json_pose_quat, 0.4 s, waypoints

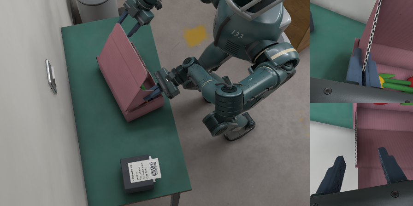R 456 -198 234, 69 4 -73, -24 96 -17, 53. L 497 61 140, 93 -1 -38, -1 -100 0, 2. Base. Camera 752 683 1648, -17 -36 -92, -89 45 -2
{"right": {"position": [0.456, -0.198, 0.234], "rotation": [0.368, -0.145, 0.918, -0.037], "gripper": 0.053}, "left": {"position": [0.497, 0.061, 0.140], "rotation": [0.005, 0.830, -0.005, 0.557], "gripper": 0.002}, "base": [0.000, 0.000, 0.000]}

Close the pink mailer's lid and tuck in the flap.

{"right": {"position": [0.467, -0.189, 0.285], "rotation": [0.316, -0.286, 0.904, -0.048], "gripper": 0.090}, "left": {"position": [0.497, 0.061, 0.138], "rotation": [0.007, 0.835, -0.003, 0.551], "gripper": 0.001}}
